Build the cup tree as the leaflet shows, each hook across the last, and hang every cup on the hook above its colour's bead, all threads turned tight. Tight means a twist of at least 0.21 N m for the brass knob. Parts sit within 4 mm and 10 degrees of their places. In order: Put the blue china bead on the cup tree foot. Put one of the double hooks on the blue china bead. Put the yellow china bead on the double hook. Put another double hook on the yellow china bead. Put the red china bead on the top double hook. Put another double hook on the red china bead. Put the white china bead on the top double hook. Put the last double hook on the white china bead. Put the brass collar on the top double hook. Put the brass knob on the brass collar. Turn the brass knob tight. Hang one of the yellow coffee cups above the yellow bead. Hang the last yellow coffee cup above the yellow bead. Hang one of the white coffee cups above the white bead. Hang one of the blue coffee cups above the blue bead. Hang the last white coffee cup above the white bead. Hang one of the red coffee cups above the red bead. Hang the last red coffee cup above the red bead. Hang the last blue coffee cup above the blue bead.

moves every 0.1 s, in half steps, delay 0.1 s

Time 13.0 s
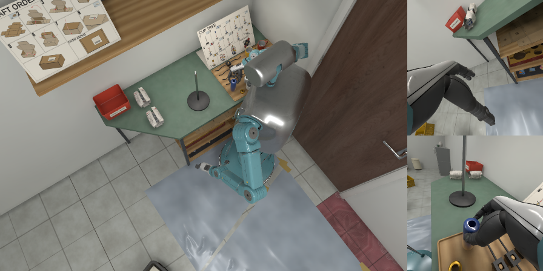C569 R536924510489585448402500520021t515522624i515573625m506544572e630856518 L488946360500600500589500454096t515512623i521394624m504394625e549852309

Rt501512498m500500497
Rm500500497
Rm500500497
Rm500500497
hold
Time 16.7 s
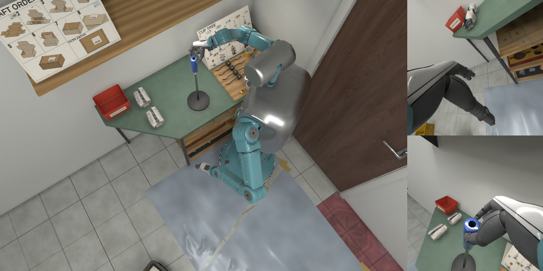C569 R475830488464585461426500567021t515522624i515572625m506545562e550836531 L488946360500600500589500454096t515512623i521394624m504394625e549852309

R503526498
R502526499
R500528500
R500526500
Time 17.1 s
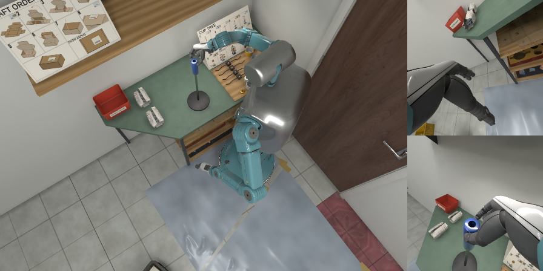C569 R475836488465584460426501567021t515522624i515572625m506545562e553840531 L488946360500600500589500454096t515512623i521394624m504394625e549852309

R500528500
R500532500
R501546502
R502560499
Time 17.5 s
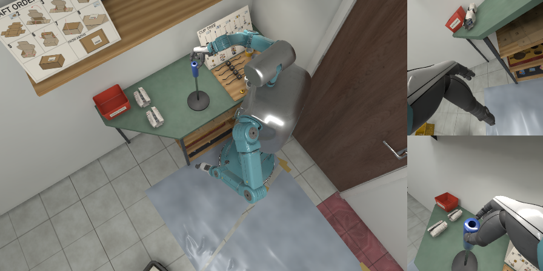C569 R475844488465584460426501567021t515522624i515572625m506545562e556844531 L488946360500600500589500454096t515512623i521394624m504394625e549852309

R500574500
R500582500
R500588500
R503590501
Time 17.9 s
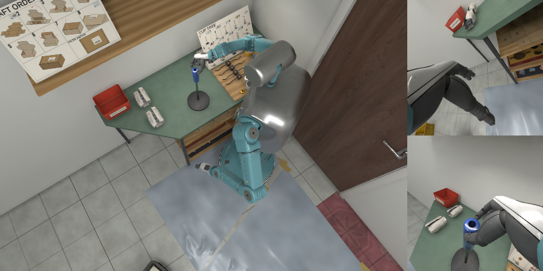C569 R475861488465584460426501567021t515522624i515572625m506545562e564852529 L488946360500600500589500454096t515512623i521394624m504394625e549852309

R501588502e538530492
R500588500e532526490
R500588500e530526487
R502588499e528526484
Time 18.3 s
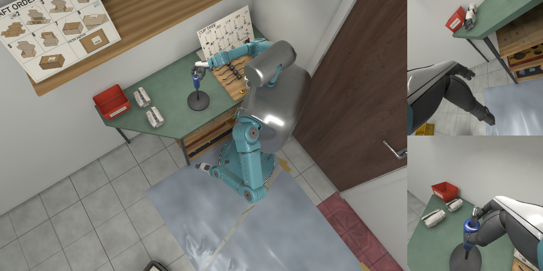C569 R475880488465584460426501567021t515522624i515572625m506545562e571859527 L488946360500600500589500454096t515512623i521394624m504394625e549852309

R502588499e525526483
R500588500e521526481
R500588500e519524478
R500586500e516522477
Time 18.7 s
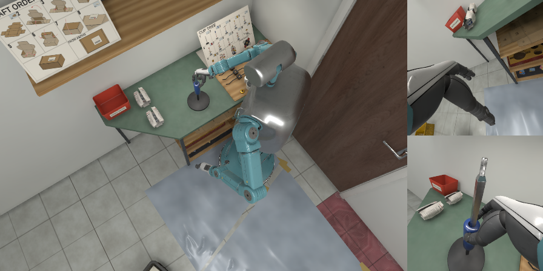C569 R475899488465585460426501567021t515523624i515572625m506545562e576864523 L488946360500600500589500454096t515512623i521394624m504394625e549852308

R502580499e512520478
R502574499e507518478
R500558500
R500542500
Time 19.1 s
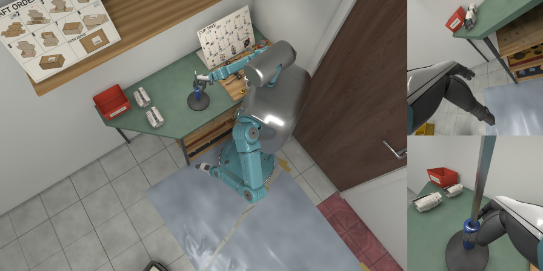C569 R475914487465584460426501567021t515523624i515572625m506545562e578868519 L488946360500600500589500454096t515512623i521394624m504394625e549852309

R500528500
R500520500
R500510500
hold
